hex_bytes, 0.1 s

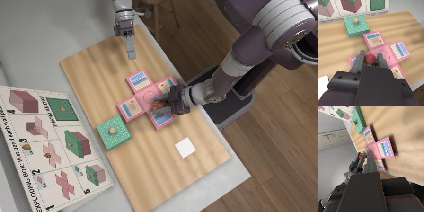R -100 706 457, 16 57 -80, -11 82 56, 0. L -3 756 275, -79 61 -1, -1 0 100, 39. Base. Camera 1622, 0 94 34, 100 0 0

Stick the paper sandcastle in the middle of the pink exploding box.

800800800800800800FFF8278C4883800800800A3B800800800
